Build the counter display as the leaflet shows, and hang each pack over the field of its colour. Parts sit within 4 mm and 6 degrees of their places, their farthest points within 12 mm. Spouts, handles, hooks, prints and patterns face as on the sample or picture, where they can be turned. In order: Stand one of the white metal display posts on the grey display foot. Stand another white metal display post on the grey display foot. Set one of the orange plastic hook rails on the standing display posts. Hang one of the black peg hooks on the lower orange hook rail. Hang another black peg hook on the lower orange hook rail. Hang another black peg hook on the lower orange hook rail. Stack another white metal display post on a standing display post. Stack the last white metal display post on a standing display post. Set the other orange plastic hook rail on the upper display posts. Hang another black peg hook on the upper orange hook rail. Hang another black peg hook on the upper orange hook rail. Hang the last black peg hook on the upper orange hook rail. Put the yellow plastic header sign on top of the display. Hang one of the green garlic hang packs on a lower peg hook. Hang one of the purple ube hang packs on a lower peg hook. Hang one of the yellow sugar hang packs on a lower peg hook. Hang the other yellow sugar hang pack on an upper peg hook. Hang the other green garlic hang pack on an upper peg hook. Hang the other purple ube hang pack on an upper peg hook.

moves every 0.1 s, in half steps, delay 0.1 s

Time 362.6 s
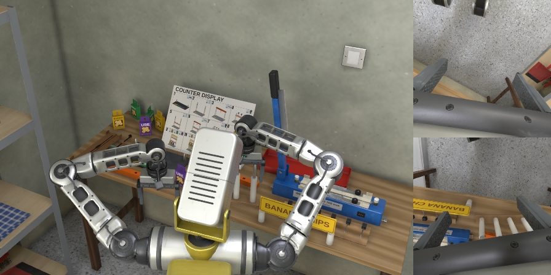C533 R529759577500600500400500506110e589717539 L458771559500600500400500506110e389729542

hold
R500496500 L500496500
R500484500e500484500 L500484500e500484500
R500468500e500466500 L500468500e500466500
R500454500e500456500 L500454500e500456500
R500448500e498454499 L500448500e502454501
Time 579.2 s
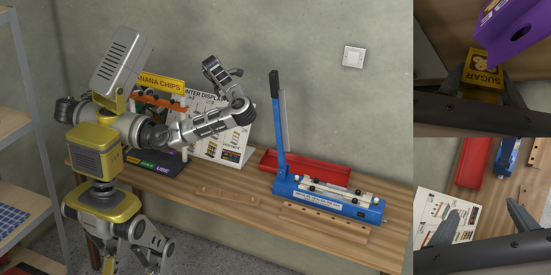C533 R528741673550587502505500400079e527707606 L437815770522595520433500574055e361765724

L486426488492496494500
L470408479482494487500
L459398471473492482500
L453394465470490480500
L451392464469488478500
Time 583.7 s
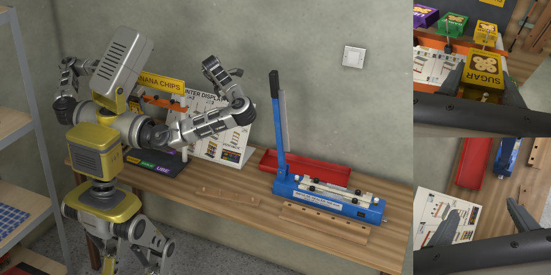C533 R528741673550587502505500400079e528706606 L419764712514595527411500546055e347723728

hold
L498500499500500500511
hold
hold
hold
L496496491
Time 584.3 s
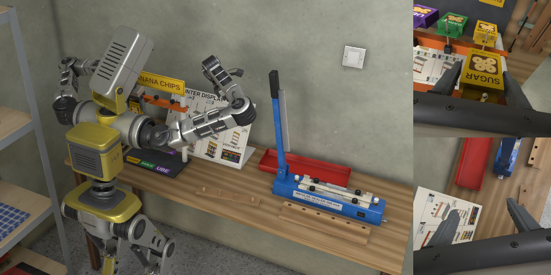C533 R528741673550587502505500400079e528706606 L418764712514595527411500546066e347723728

L488488474
L482482460
L477478453
L462468472500512509500e480472490
L444454510501538521500e444466479
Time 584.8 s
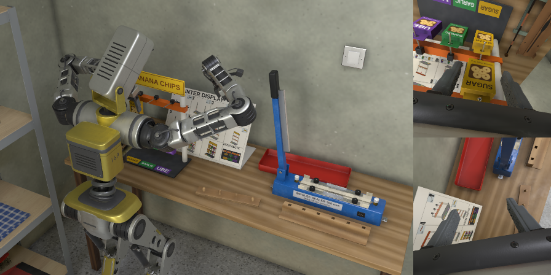C533 R529741673550587502505500400079e527707606 L412759703512596527413498549066e345718727

L429440540503556530503e422462468
L421432557503564535500e419456457
L432440551495534529500e434450454
L454458531486474511500e463462466
L470470516482430500500e481470475
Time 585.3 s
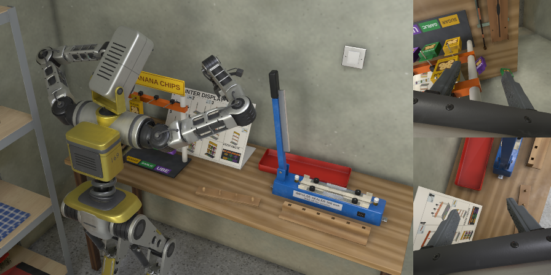C533 R528741673550587502505500400079e527706606 L395744714499598522436482575069e328709718

L473472513479416496500e484476479
L474474512479416496500e485488486
L479480512479416496500e487496491
L485492521481418493500e484506492
L488508537483418489500e476520495
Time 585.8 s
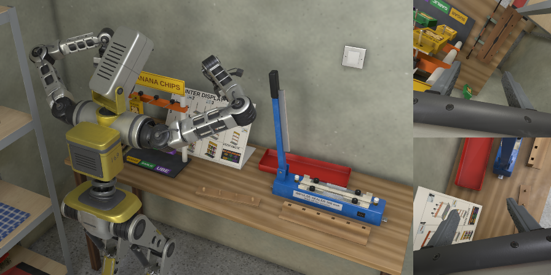C533 R528741673550587502505500400079e527707606 L388737719496600496400496501069e322705712

L496532558487418485503e472532497
L506562579491420482500e473540500
L512582589493422479500e475546501
L514588594495422478500e480546504
L513586596495422479500e485540504
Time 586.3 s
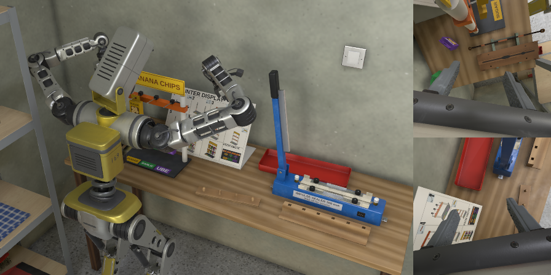C533 R528741673550587502505500400079e527707606 L389752737517598490423507436072e317713712

L513586596495422478500e491534504
L515586597495422478504
L512584597495422478500
L511584599495422478500
L511584599495422478500
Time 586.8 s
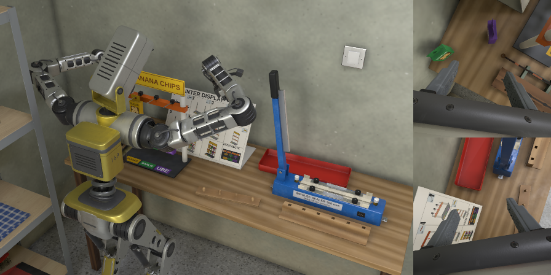C533 R528741673550587502505500400079e528706606 L392778767541591509498510401076e315725715

L510584597495422479500
L508580596496424480500e535516524
L508568582497436483503
L506548559498454486500
L505530534500472491500
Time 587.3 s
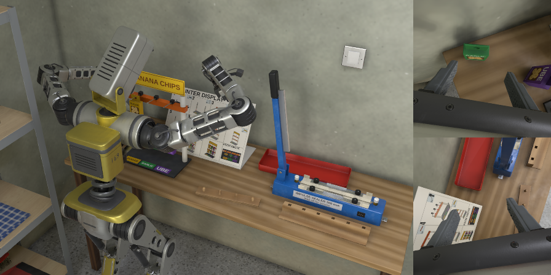C533 R529741673550587502505500400079e527707606 L394797788543585530556501417079e323729720

L504512515
L503500504
hold
hold
hold
hold
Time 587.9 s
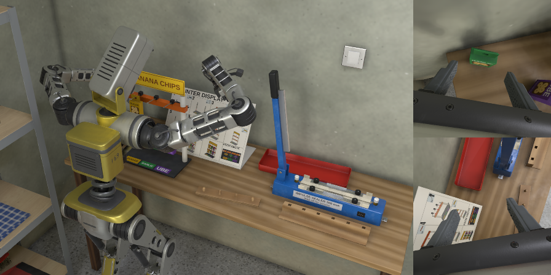C533 R528741673550587502505500400079e527707606 L394799792543584533562500422079e325731722

L511518505500498500500
L521536512
L527552518
L530556521503498499497
L526548520
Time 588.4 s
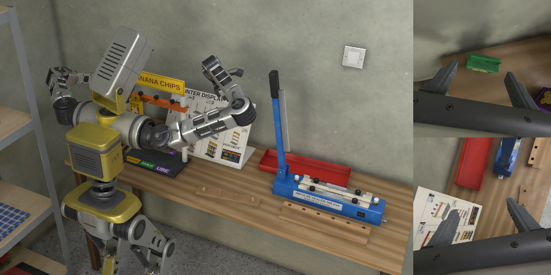C533 R528741673550587502505500400079e527707606 L399808795542584534563500422079e331734725

L519536516500500500497
L514528512
L512522508500500500497
L506514505
L503504504500500500497
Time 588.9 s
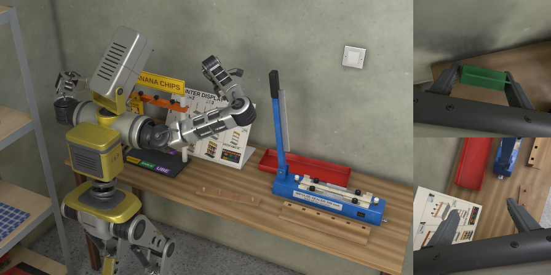C533 R528741673550587502505500400079e527707606 L403817798542584534563500423070e339741727

hold
L500500500500500500497
hold
L499500497500500500497
hold
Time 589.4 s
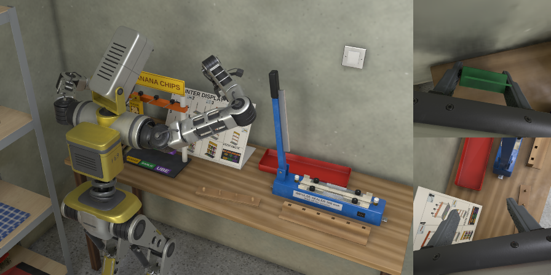C533 R528741673550587502505500400079e527707606 L404817798542584534563500423061e340742727

L499498502500500500497
L499500502
L500500500500500500497
hold
L500500500500500500497
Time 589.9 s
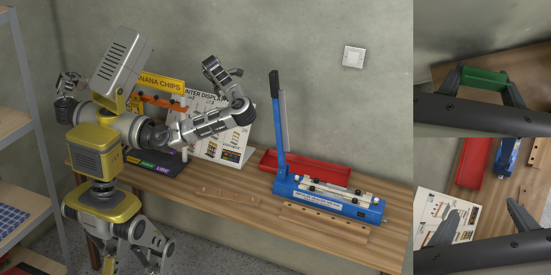C533 R528741673550587502505500400079e527707606 L403817798542584534563500423055e340741727

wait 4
L500500500500500500497e493516496
Le489530495
Le488530492
L500500500e489530490
Le493530492
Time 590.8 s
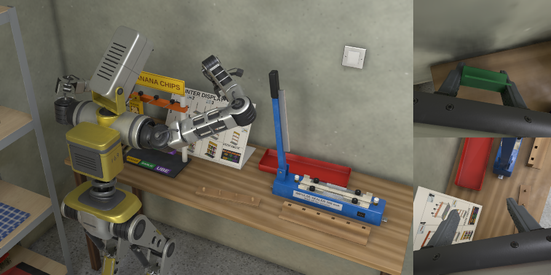C533 R528741673550587502505500400079e527706606 L403817798542584534563500422055e338746726

Le495530493
Le496532491
Le496532489
Le500532491
Le503532490
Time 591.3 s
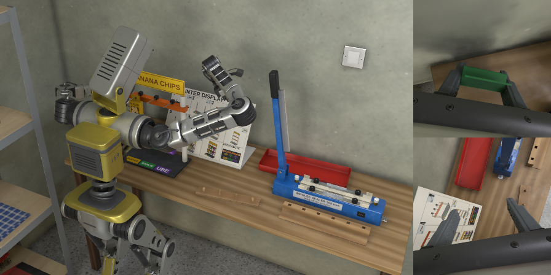C533 R528741673550587502505500400079e527707606 L403817798542584534563500423055e337757724

Le504534488
Le505532489
Le507532490
Le507526490
hold
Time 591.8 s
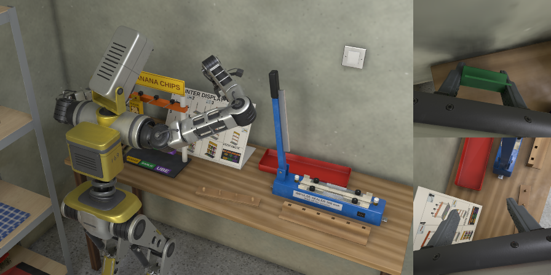C533 R528741673550587502505500400079e527707606 L403817798542584534563500423055e338764721

hold
hold
L500478500
L499454497
L495432478501498498500
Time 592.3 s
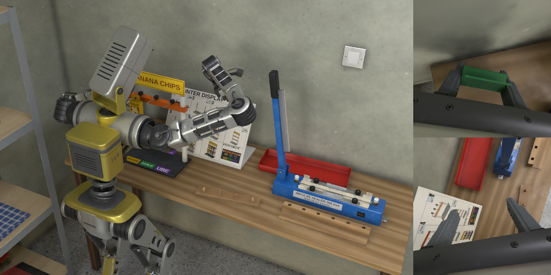C533 R528741673550587502505500400079e527706606 L404815798542584534563500423055e338765721

L494418454500494500500
L489412437500492500500
L488412425498492499500
L486414420498492499500
L486412420498492499500
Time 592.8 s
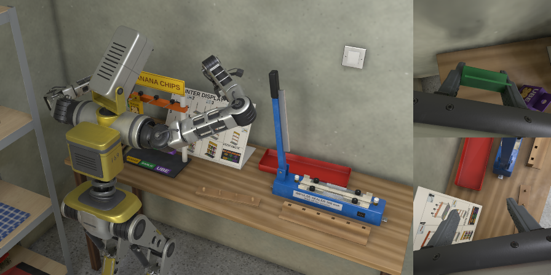C533 R528741673550587502505500400079e527707606 L401793785541584537567500426055e325757718

L486412420498494499500
L487414418498492499500
L487414418496490503500
L487414418496488507500
L486416417497486510500
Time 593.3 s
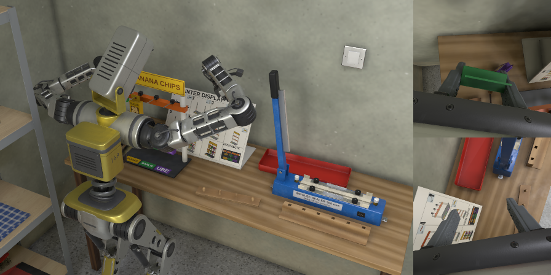C533 R528741673550587502505500400079e527706606 L397767760536584540574500433055e315747715

L486416417496484512500
L490420412496484512500e528452525
Re502504501 L497426407495486511500e530426521
L509438397486490506500e527412513
L524450389474494498500e523416507
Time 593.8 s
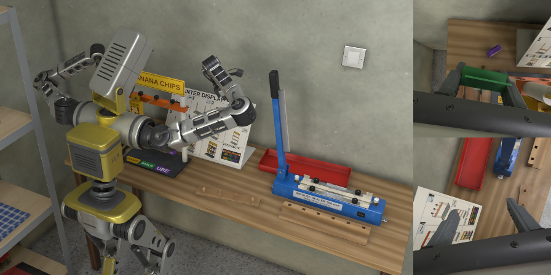C533 R528741673550587502505500400079e528707606 L395745736522588541583505444055e321730719

L536468386469496496500e528420503
L547486387470496496500e541432507
L560510398487494496500
L570534412507492495500
L577552427518492495500
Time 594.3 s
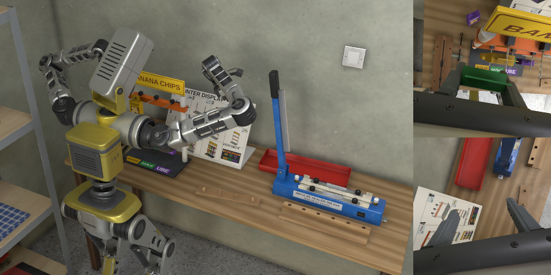C533 R528741673550587502505500400079e528707606 L405741709524594525585492448055e330716722

L576560437520494496500
L572560444520494496500
L568556449518494495500
L554544460515496496500e611476479
L537530471511496496500e572472476
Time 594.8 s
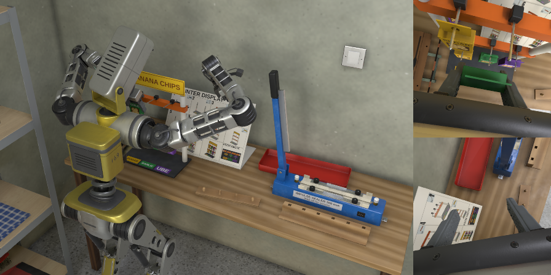C533 R528741673550587502505500400079e528707606 L426757691524586545589499454055e372706723

L516514486e533482483
L504504496
hold
hold
L507502517
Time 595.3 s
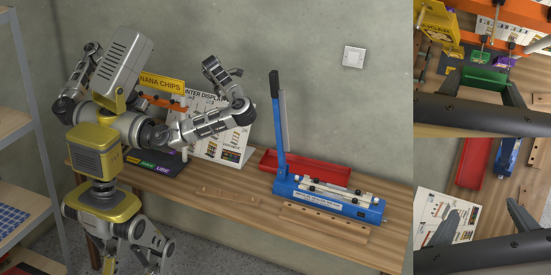C533 R528741673550587502505500400079e528707606 L430760688525584549589500455055e376703720

L515506532
L514506534
L513504529500502500500
L511502523
L510500521
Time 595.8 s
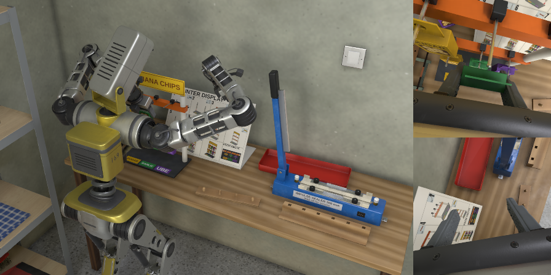C533 R528741673550587502505500400079e528707606 L433762695525584548589500454055e372707723

L512500521
L513502524
L514504525
L513506524
L509508518
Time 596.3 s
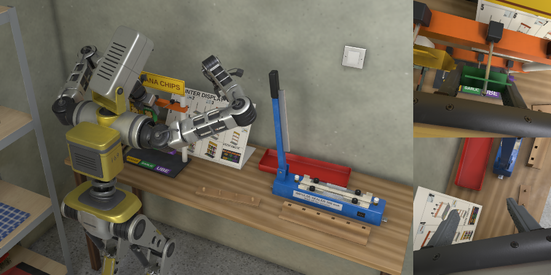C533 R528741673550587502505500400079e528707606 L436762701525584548589500454055e370709724

L506510510
hold
L500502500
hold
hold
